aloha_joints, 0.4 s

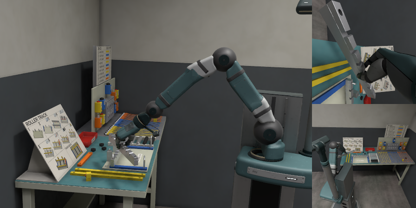R joints 79 29 107 -2 -49, 168 -609 154, -38 -39 -84, 75 -66 -3, 5, tips 15 32 124, 16 59 126, 7 45 62. Torso joints 645. Base. Camera 1408 58 628, -91 -37 -19, -39 92 4
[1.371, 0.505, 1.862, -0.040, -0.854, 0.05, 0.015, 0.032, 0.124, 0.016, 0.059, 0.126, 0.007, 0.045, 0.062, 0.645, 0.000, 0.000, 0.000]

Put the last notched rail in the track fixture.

[1.544, 0.462, 1.918, -0.049, -0.874, 0.00, 0.016, 0.051, 0.118, 0.019, 0.041, 0.119, 0.006, 0.045, 0.062, 0.645, 0.000, 0.000, 0.000]
